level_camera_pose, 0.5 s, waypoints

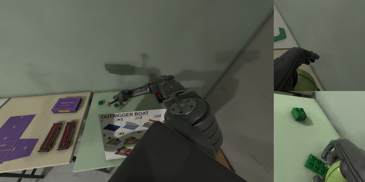R -164 684 495, 1 100 1, -59 0 81, 26, tips 16 18 106, 16 75 107, 6 43 74, -10 40 66, -22 39 59. L -527 134 150, 23 37 90, 97 -4 -23, 96, tips 15 12 123, 21 -106 124, 4 -106 125, -13 -107 122, -28 -104 102. Base. Head -50 46. Camera 689, 0 72 69, 100 0 0
R459671374501600501441500581026t500500500i500500500m500500500r500500500l500500500 L368533288523537590597496477096t500500500i500500500m500500500r500500500l500500500 B500500500 E500500

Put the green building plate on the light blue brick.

R459674374500600501441500581026i500501501m500500501r501500500l500500501 L368533287
